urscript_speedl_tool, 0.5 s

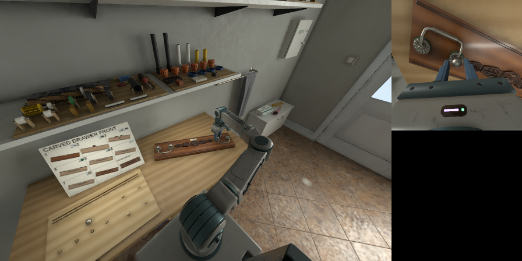R 167 705 718, -1 100 0, -77 -1 -64, 34. Base. Camera 766, 0 67 75, 100 0 0

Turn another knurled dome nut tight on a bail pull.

speedl(in_tool([0.000, 0.001, 0.001, 0.00, 0.01, -1.46]), a=5)
rq_move(181)
set_base([0.000, 0.000, 0.000])
